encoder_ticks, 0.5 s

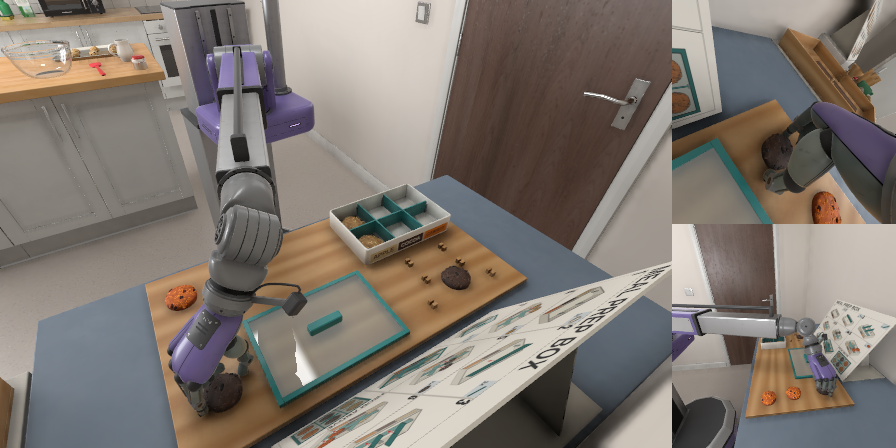R joints 24 90 305 -29 -68 57, 811 -419 26, 0 2 -100, 26 -96 -2, 33, tips 15 11 122, 15 81 123, 6 37 87, -9 31 79, -18 32 70. Torso joints 612. Base. Camera 1093 -429 511, -62 47 -63, 60 80 0
2322,3070,305,1719,1274,2691,33,15,11,122,15,81,123,6,37,87,-9,31,79,-18,32,70,612,0,0,2048

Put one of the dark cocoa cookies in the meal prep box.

2322,3069,305,1717,1275,2693,13,15,19,122,15,71,123,7,34,82,-9,30,74,-17,31,66,612,0,0,2048
